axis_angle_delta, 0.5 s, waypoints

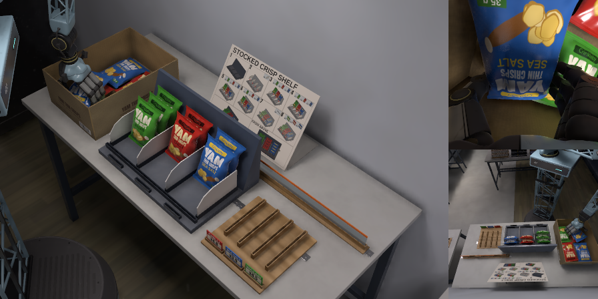R 270 499 26, 6 0 -100, 85 -52 6, 121, tips 0 -73 176, 30 71 178, 0 71 178, -30 71 178. Base. Camera 553 -1256 1472, 11 69 -72, 99 -16 0

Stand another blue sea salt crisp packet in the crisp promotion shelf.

position: 0.4 -0.2 0.1; rotation: 0.72 0.51 0.47 0.1; gripper: 10.3; thumb: 0.0 1.1 0.0; index: 0.0 -0.9 0.0; middle: 0.0 -0.7 0.0; ring: 0.0 -0.7 0.0
base: 0.0 0.0 0.0
